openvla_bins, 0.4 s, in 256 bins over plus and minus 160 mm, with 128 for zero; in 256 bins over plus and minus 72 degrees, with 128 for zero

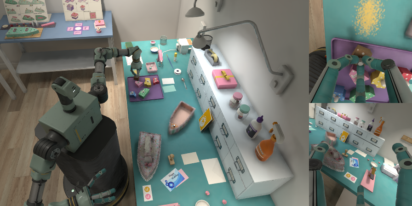R -213 396 1007, 87 -30 39, 46 75 -47, 142, tips 0 -82 147, 71 41 147, -71 41 147. L -153 -247 1840, -4 65 76, 64 -57 51, 10, tips 0 12 146, 11 -6 146, -12 -7 146. Base. Camera 1304, 3 -65 -76

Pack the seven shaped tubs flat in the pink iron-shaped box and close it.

128 128 128 128 128 128 255 128 128 128 128 128 128 128 128 128 159 134 69 128 134 135 0 128 128 128 127 128 128 129 128 127 128 128 128
